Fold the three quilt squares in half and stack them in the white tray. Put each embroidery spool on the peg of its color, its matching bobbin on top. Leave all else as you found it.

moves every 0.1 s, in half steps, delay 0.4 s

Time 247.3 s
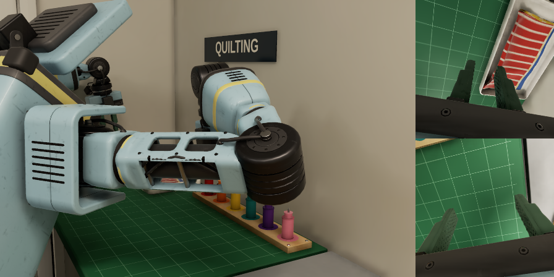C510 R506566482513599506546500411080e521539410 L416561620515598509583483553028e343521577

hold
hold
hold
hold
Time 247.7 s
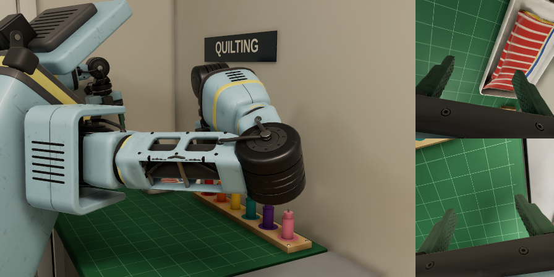C510 R506566482513599506546500411080e521539410 L416561620515598509583483553080e343521577

hold
hold
hold
hold
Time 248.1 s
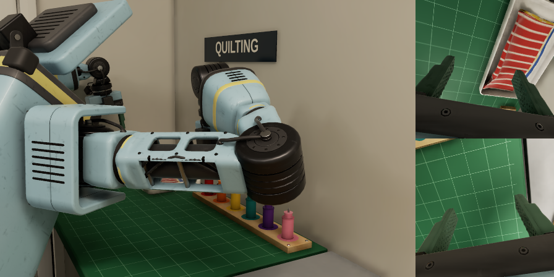C510 R506566482513599506546500411080e521539410 L416561620515598509583483553080e343521577

hold
hold
hold
hold
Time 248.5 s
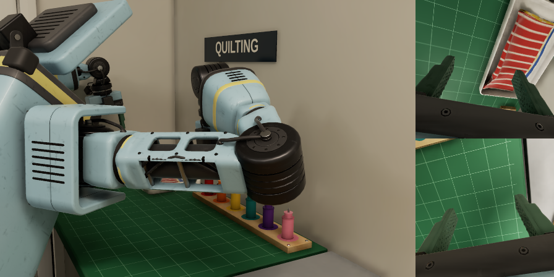C510 R506566482513599506546500411080e521539410 L416561620515598509583483553080e343521577

done
